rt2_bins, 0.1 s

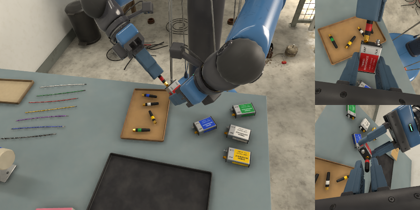R 464 -118 156, 44 65 -62, 61 29 74, 17. L 494 -55 108, -35 -51 -79, -82 57 0, 34. Camera 875 -1 542, -61 -19 -77, -15 98 -12

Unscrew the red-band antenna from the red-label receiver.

0 129 128 128 145 156 103 208 128 128 128 128 128 128 255
